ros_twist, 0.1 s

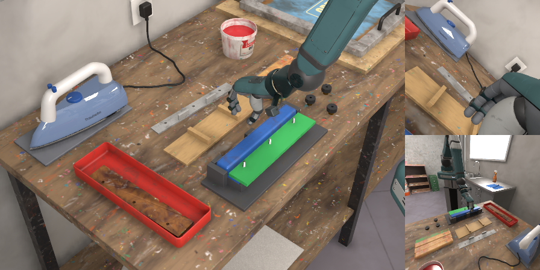R 523 354 105, 14 10 -99, 80 58 17, 29, tips 15 24 125, 21 68 125, 4 68 126. Base. Camera -442 640 955, 72 -14 -67, -20 -98 -1

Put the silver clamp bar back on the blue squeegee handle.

twist: {linear: {x: 0.200, y: 0.176, z: -0.001}, angular: {x: 0.06, y: 0.15, z: -0.11}}
gripper: {position: 0.024}
thumb: {thumb_x: 0.000, thumb_y: 0.013, thumb_z: 0.000}
index: {index_x: 0.000, index_y: 0.000, index_z: 0.000}
middle: {middle_x: 0.000, middle_y: -0.011, middle_z: -0.005}
cmd_vel: {linear: {x: 0.000, y: 0.000}, angular: {z: 0.00}}
